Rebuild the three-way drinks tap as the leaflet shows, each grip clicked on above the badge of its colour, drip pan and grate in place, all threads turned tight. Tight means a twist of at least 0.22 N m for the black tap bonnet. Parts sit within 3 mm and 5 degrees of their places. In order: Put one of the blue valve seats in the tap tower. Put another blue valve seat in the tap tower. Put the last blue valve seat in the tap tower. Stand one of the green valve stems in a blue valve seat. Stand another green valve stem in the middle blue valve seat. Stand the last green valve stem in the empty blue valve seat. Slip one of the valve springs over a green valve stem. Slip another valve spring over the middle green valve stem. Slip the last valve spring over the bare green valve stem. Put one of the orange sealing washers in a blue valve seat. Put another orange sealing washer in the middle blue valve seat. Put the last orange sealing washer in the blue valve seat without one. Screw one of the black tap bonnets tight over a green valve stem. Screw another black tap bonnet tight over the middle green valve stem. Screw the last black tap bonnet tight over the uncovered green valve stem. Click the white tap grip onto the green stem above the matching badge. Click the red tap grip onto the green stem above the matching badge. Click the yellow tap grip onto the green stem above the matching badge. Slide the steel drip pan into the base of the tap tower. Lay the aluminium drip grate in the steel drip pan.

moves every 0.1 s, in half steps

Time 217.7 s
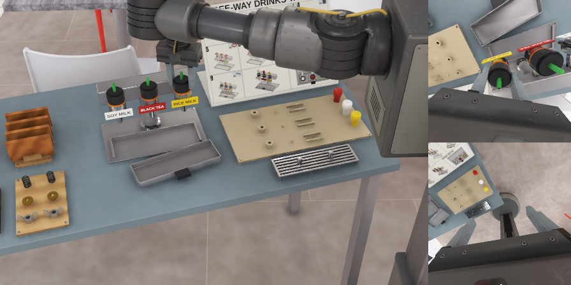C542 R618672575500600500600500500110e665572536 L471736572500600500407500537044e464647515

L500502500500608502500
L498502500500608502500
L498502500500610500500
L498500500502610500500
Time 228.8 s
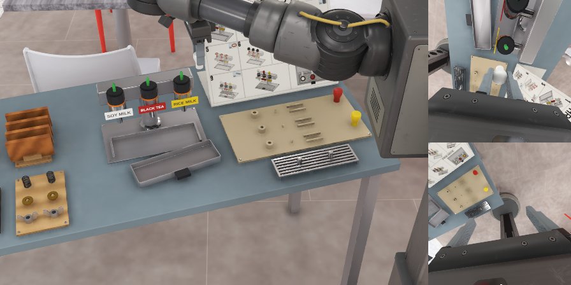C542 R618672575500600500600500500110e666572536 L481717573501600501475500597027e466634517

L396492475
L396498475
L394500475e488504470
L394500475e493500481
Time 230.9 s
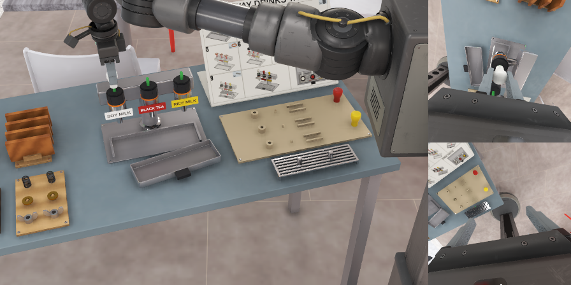C542 R618672575500600500600500500110e665572536 L428722560500600500475500597027e463639513

L500514500
L500520500
hold
hold
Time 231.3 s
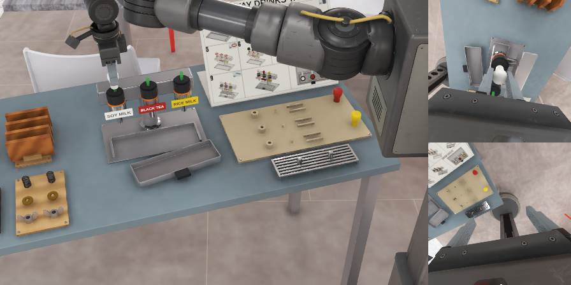C542 R619672575500600500600500500110e665572536 L428722560499600501475499597027e463639513

L498510500
L498504500
L498498500
L498492498
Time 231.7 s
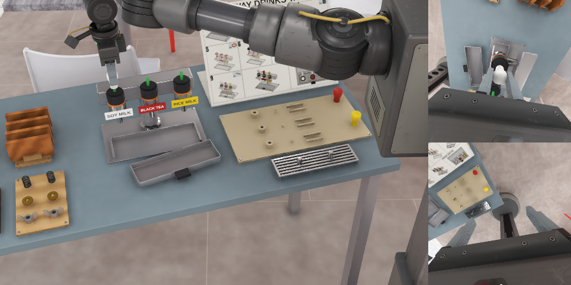C542 R618672575500600500600500500110e665572536 L428722560500600501475500597027e463639512

L500492498
hold
hold
L502496500
L502498500500500500517
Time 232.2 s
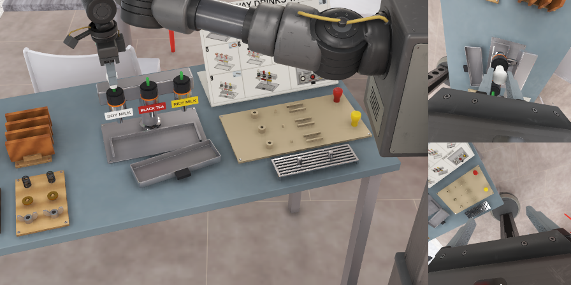C542 R618672575500600500600500500110e665572536 L428722560501600500475500597027e463639512

hold
hold
hold
L504500501
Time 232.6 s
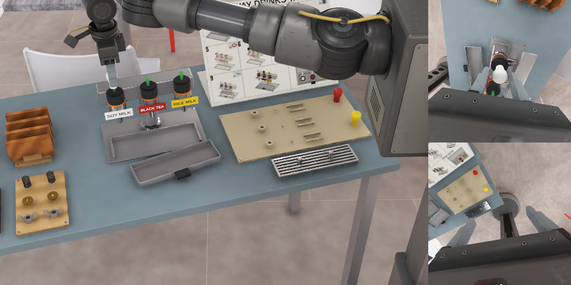C542 R618672575500600500600500500110e665572536 L428722560501600501475500597044e463639513

L523498505
L547496511
L570496516
L588496521
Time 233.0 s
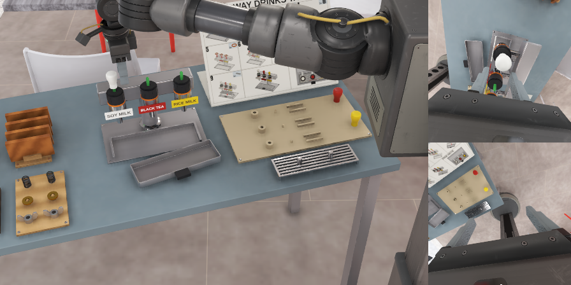C542 R618672575500600500600500500110e665572536 L437721562500600500475500597044e462639509

L600498522
L606502523
L608502523e505490511
L610502522
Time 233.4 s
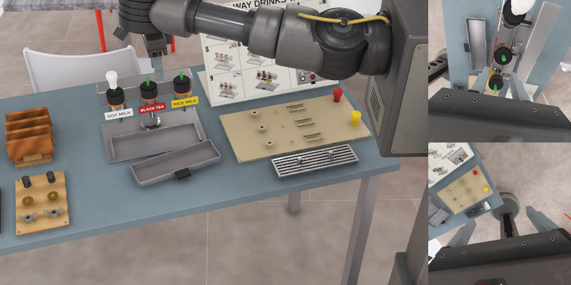C542 R618672575500600500600500500110e665572536 L459721567500600501475499597044e462638509

L610502522
L610504522
L609508526
L607514529
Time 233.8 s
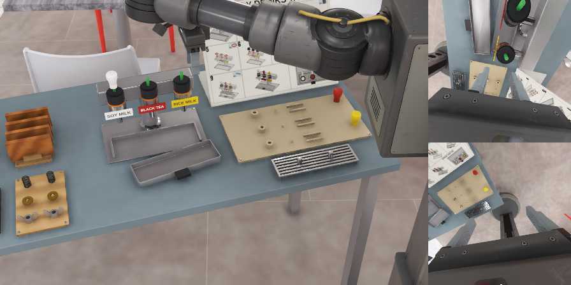C542 R618672575500600500600500500110e665572536 L482722572500600501475499597044e465637517

L605524531e533494565
L602532533e542498573
L598534534
L600536534500500500500
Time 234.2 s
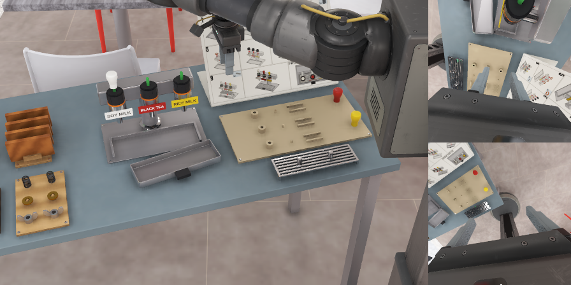C542 R618672575500600500600500500110e665572536 L504728579500600500475500597044e474637532

L600536534
L600536534
L598534534e565518568
L600536534e571520567
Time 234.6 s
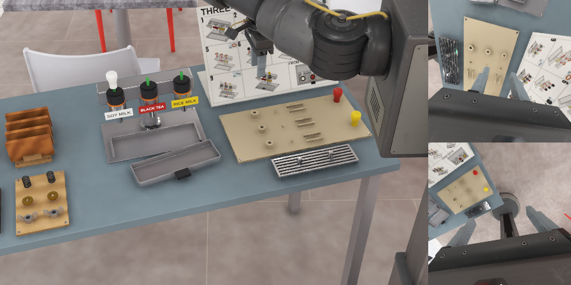C542 R618672575500600500600500500110e665572536 L526736587500600500475500597044e487641548

L598536534e574522563
L600536534e582524560
L598534534
L598534534
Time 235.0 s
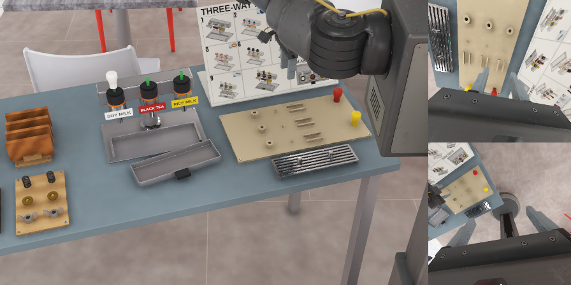C542 R618672575500600500600500500110e665572536 L547744595500600500474500597044e505647561

L596534532
L598534532
L598534534
L596536534
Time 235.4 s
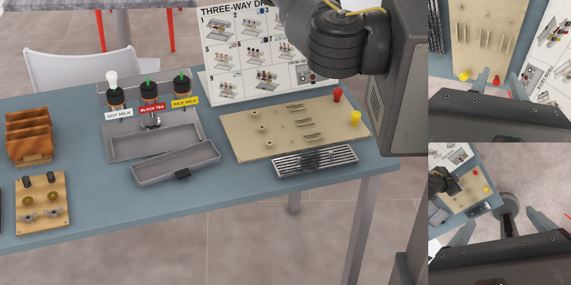C542 R618672575500600500600500500110e665572536 L568752602500600500474500597044e526654569

L591540531e604528519
L581544528
L552544519
L521540509
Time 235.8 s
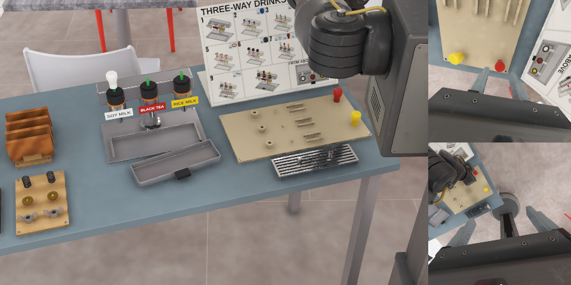C542 R618672575500600500600500500110e665572536 L585761608500600500475500597044e546661572

L504526503
L498508500
hold
hold
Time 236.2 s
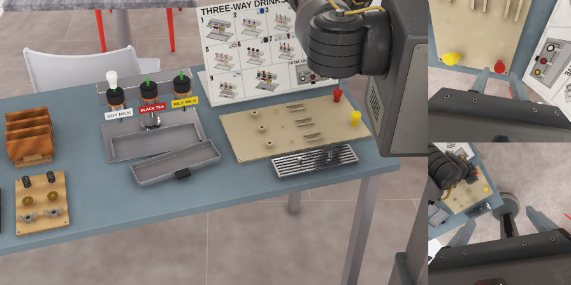C542 R618672575500600500600500500110e665572536 L585765608500600500475500597044e548664571

hold
hold
L500514500
L498530500
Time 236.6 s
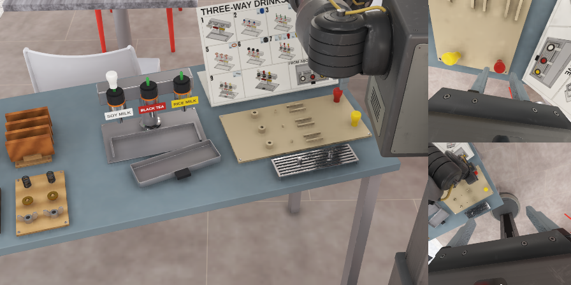C542 R618672575500600500600500500110e665572536 L586766608500600500475500597044e548664571

L500538500
L502538502
L502532500
L500526500
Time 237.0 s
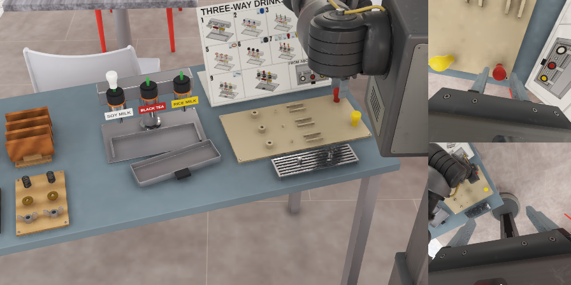C542 R618672575500600500600500500110e665572536 L586773608500600500475500597044e551670570

L500516500
hold
hold
L500498500500500500460
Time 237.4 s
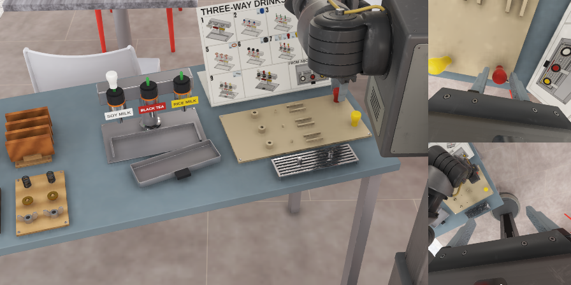C542 R618672575500600500600500500110e665572536 L586776608500600500475500597044e552672570

L500498500500500500460
L500500500500500500460
L500500500500500500470
hold
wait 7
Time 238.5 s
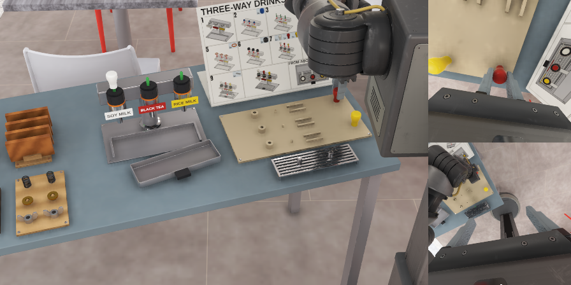C542 R618672575500600500600500500110e665572536 L586775608500600500475500597027e552672570

L496476497
L488452496
L461442488
L435444477
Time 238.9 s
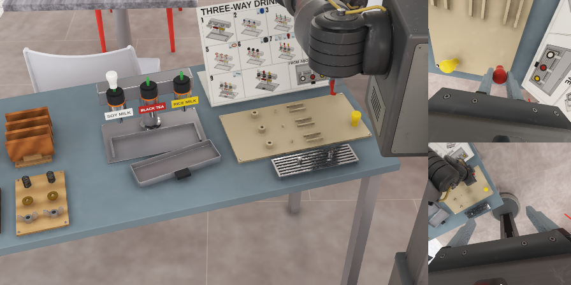C542 R618672575500600500600500500110e666572536 L580766607500600501475499597027e544666571

L415446474e396448493
L407450471
L406454468
L407454471
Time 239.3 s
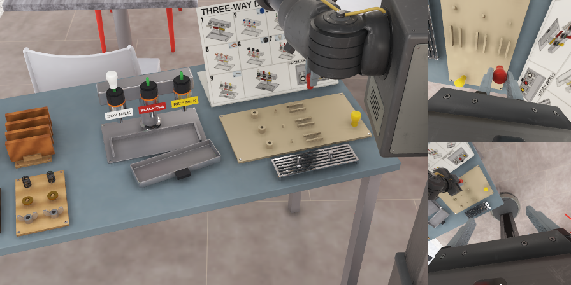C542 R618672575500600500600500500110e666572536 L561755600500600501475499597027e522656568

L407452471
L407452471
Re502500500 L407454471e417458458
L407454469
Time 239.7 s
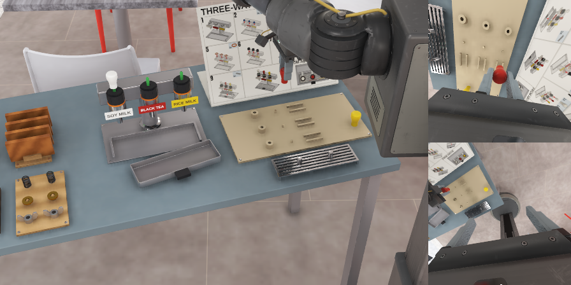C542 R618672575500600500600500500110e666572536 L540745594500600501475499597027e502648560

L407452469
L409454471
L407452471
L409454471
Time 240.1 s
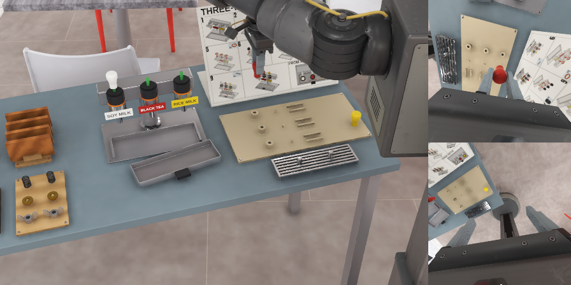C542 R618672575500600500600500500110e666572536 L520735587500600501475499597027e486641547

L409454471e441472435
L409454471e448472436
L409452471e453474435
L409454469
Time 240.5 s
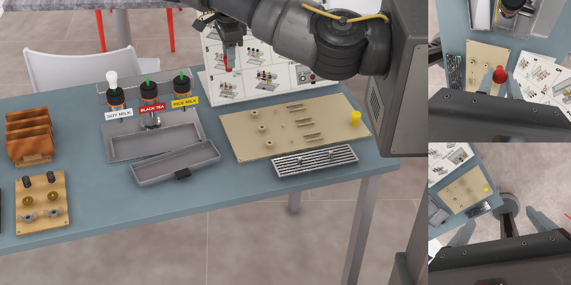C542 R618672575500600500600500500110e666572536 L501725581500600501475499597027e474635533

L407454471
L405460470e468484441
L403472470e475484448
L399482472e475492446
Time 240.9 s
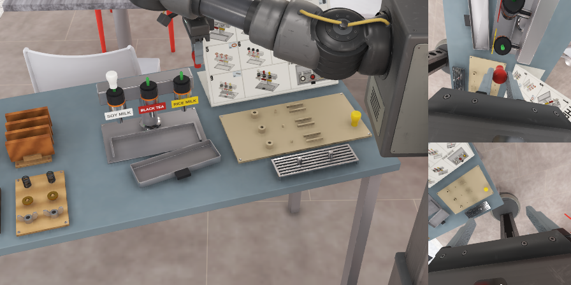C542 R618672575500600500600500500110e666572537 L480717574501600500475500597027e467632519

L397490471
L397496469
L401500470
L409502473
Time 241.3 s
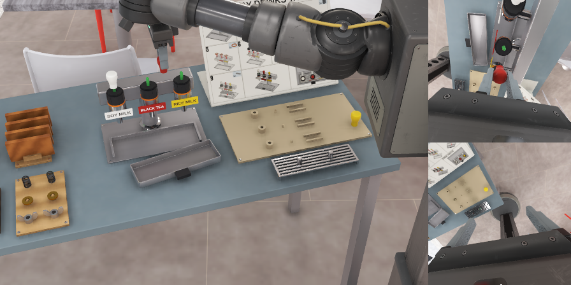C542 R618672575500600500600500500110e666572536 L458716568501600500475500597027e463634510

L432506482
L457510490
L478508495
hold
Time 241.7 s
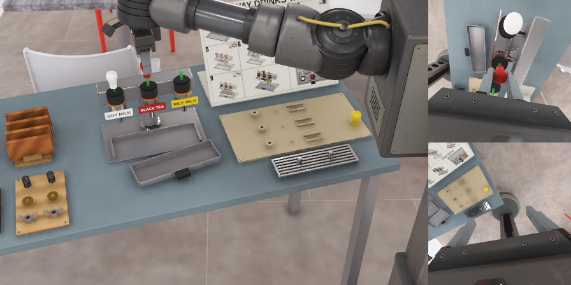C542 R618672575500600500600500500110e666572536 L449718566500600500475500597027e462636508

hold
hold
hold
hold
L502504500
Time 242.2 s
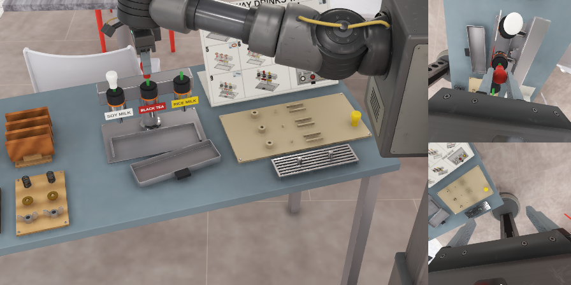C542 R618672575500600500600500500110e666572536 L449718566500600500475500597027e462636508

L502510500
L502514500
L500516500
L500516500
